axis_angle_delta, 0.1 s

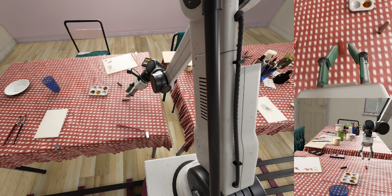R 553 247 62, 3 66 -75, 100 -4 0, 28. Camera 53 190 670, 59 -8 -80, -13 -99 0

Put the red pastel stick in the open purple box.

position: -0.1 0.0 -0.1; rotation: 0.18 0.87 0.46 0.1
